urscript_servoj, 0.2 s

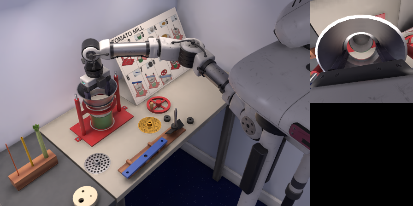R joints 6 99 -89 71 -82 94 -129, 782 307 966, 0 -1 -100, 23 -97 1, 82. Torso joints 627. Base. Camera -165 674 1802, 62 -42 -66, -56 -83 0
servoj([0.1037, 1.7228, -1.5600, 1.2315, -1.4341, 1.6396, -2.2460])
rq_move(65)
set_torso([0.627])
set_base([0.000, 0.000, 0.0000])

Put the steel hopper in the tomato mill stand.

servoj([0.1059, 1.7134, -1.5655, 1.2400, -1.4407, 1.6291, -2.2408])
rq_move(60)
